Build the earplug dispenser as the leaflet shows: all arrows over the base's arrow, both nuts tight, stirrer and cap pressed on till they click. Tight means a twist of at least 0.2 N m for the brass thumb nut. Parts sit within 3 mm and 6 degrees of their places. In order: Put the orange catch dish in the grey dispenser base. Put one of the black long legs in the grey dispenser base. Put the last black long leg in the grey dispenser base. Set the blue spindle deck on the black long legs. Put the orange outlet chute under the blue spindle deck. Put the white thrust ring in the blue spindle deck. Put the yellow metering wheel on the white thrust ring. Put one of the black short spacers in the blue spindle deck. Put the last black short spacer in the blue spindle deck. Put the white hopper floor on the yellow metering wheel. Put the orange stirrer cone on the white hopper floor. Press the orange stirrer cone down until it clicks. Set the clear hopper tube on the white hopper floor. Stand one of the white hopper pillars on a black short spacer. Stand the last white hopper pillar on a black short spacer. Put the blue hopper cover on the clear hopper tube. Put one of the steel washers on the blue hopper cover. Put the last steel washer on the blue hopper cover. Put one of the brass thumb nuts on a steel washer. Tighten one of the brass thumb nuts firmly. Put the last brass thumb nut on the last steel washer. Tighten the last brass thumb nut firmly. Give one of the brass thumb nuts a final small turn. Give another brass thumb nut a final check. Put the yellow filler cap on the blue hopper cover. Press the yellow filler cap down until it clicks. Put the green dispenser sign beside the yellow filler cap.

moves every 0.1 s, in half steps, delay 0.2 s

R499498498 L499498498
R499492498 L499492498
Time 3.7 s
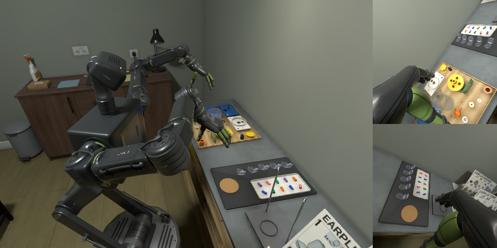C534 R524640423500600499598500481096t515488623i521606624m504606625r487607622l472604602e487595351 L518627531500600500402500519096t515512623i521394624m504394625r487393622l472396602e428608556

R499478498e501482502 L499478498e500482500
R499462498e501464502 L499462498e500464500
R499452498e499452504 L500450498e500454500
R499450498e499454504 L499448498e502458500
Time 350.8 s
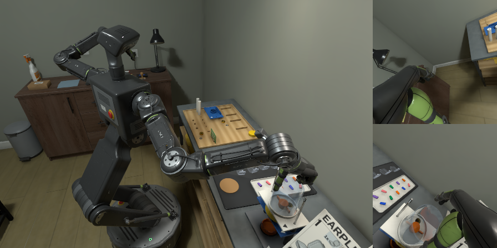C534 R583641368502600502593498536096t515489623i524605624m506605625r490540566l479539559e492621369 L393612617500600500427500432096t515512623i521394624m504394625r487393622l472396602e321594560

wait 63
R501496504t500502501i500499501m500498500
R499484506t500517501i500484501m500487500
R496472513t500516501
R490472532m500488500
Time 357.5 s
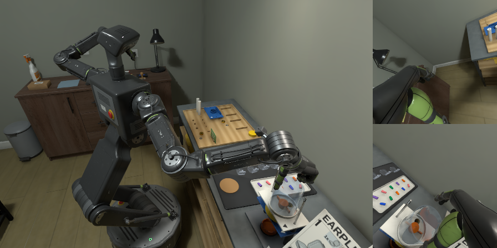C534 R583640369502600502593498536094t515492624i524602625m506602625r490540566l479539560e492621369 L393612617500600500427500432096t515512623i521394624m504394625r487393622l472396602e321594560

R484478556500498500500t500510499i500490499m500488500e491510498
R479488575t500514500i500488500m500488500
R476498590500498500500t500514500i500487500m500488500
R472506599500496502500t500505500i500494500m500489500
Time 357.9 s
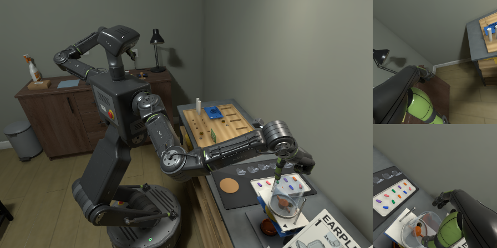C534 R580636377502600502593497537063t515508624i524585625m506587625r490540566l479539560e491622369 L393612617500600500427500432096t515512623i521394624m504394625r487393622l472396602e321594560

R471510605500496502500t500503500i500495500m500495500
R471512607500496500500t500502500i500497500m500495500
R471512605500496500500e498506500
R471514605500496502500t500501500m500498500e507506503
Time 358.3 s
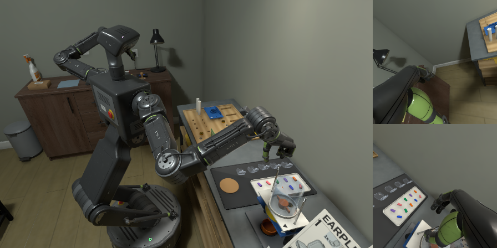C534 R574637398502600501592498538043t515517624i524575625m506575625r490540566l479539560e487622367 L393612617500600500427500432096t515512623i521394624m504394625r487393622l472396602e321594560

R473512607500496502500t501506499i499497499m500496499r500500498l500500499
R471512607500496500500t500502500i500499500m500499500r499500500l500499500
R471512607500496500500t500508499i500496500m500497499r500500498l500500498
R471512605500496500500t500498501i500501501m500502501r500500501l500500501e537490513
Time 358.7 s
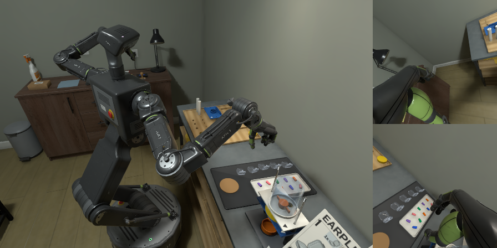C534 R568640421501600501591498541036t515521624i523572625m506572625r490540565l479539559e490622368 L393612617500600500427500432096t515512623i521394624m504394625r487393622l472396602e321594560

R473512605500496502500
R473512607500496502500l500500501
R473514605t500498500
R471514607500496500500
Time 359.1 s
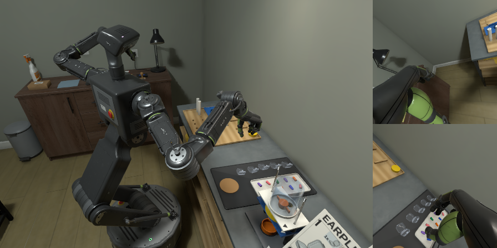C534 R560644446501600501590499544037t515521625i523572626m506573625r490540566l479539560e500618372 L393612617500600500427500432096t515512623i521394624m504394625r487393622l472396602e321594560

R471514605
R471514605500496500500
R471512605500496500500
R471512605500496500500
